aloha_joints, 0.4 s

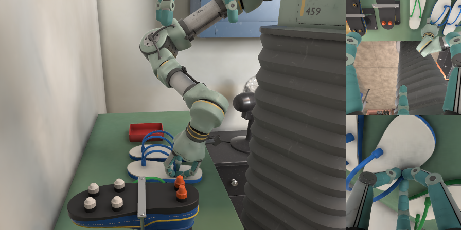R joints 55 33 -106 110 80 -116 75, 352 -233 813, 11 -41 -91, 60 75 -27, 5, tips 0 -13 145, 7 3 144, -10 6 145. L joints 110 1 -90 84 -107 112 -43, 445 -78 1242, 0 0 -100, 0 -100 0, 142, tips 0 82 147, 71 -41 147, -71 -41 147. Torso joints 507. Base. Camera 774 336 1257, -55 -76 -36, -81 59 0
[1.927, 0.017, -1.576, 1.471, -1.860, 1.963, -0.754, 1.00, 0.000, 0.082, 0.147, 0.071, -0.041, 0.147, -0.071, -0.041, 0.147, 0.957, 0.576, -1.856, 1.922, 1.395, -2.033, 1.312, 0.04, 0.000, -0.013, 0.145, 0.007, 0.003, 0.144, -0.010, 0.006, 0.145, 0.507, 0.000, 0.000, 0.000]

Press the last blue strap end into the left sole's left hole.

[1.928, 0.015, -1.577, 1.467, -1.859, 1.964, -0.756, 1.00, 0.000, 0.082, 0.147, 0.071, -0.041, 0.147, -0.071, -0.041, 0.147, 0.965, 0.571, -1.855, 1.918, 1.415, -2.035, 1.312, 0.04, 0.000, 0.000, 0.138, -0.007, -0.004, 0.134, 0.007, -0.004, 0.134, 0.507, 0.000, 0.000, 0.000]
